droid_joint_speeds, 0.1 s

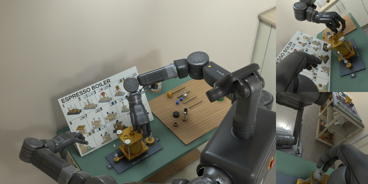R joints 90 27 -97 75 129 -86 -98, 444 -86 156, -3 3 -100, -78 62 4, 26, tips 15 26 124, 24 68 125, 6 67 125, -10 40 66, -21 39 60. L joints 78 22 -44 31 102 -99 -87, 597 194 208, -4 -28 -96, 10 95 -28, 96, tips 15 12 123, 21 -106 124, 4 -106 125, -13 -107 122, -28 -104 102. Torso joints 291. Base. Camera -147 727 1281, 45 -60 -66, -83 -56 -6

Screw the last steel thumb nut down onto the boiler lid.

[0.19, -0.42, -0.36, -0.35, 0.02, -0.52, -1.10, 0.73, 0.000, 0.000, 0.000, 0.000, 0.000, 0.000, 0.000, 0.000, 0.000, 0.000, 0.000, 0.000, 0.000, 0.000, 0.000, 0.00, 0.01, 0.00, 0.02, 0.00, 0.00, 0.01, 0.00, 0.000, 0.000, 0.000, 0.000, 0.000, 0.000, 0.000, 0.000, 0.000, 0.000, 0.000, 0.000, 0.000, 0.000, 0.000, -0.001, 0.000, 0.000, 0.00]
